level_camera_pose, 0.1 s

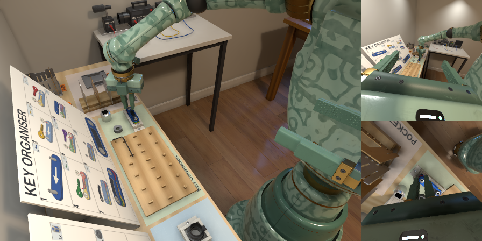R -176 534 641, 0 100 0, 100 1 -9, 13. L 179 222 236, -67 7 74, 74 13 66, 110. Base. Camera 577, 1 69 73, 100 -1 0
R456634410500600500600501491013 L545556309433507574574513566110 B500500500

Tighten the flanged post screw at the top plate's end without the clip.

R456633410
